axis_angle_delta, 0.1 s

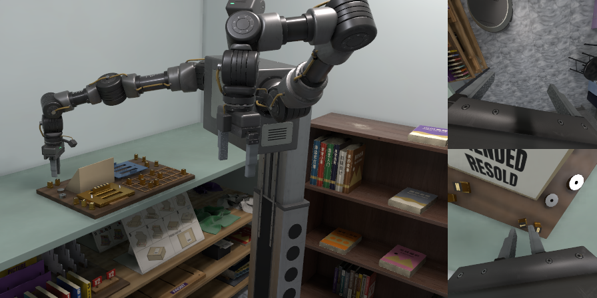R 608 -539 71, 0 0 -100, 48 88 0, 25. L 383 504 420, 0 0 -100, 0 100 0, 110. Base. Camera 888 1362 762, -46 -84 -30, -88 47 4

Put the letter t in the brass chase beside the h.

right position: 0.1 0.0 -1.5; rotation: -0.01 0.05 -1.00 0.5
left position: 0.0 0.0 0.0
base: 0.0 0.0 0.0
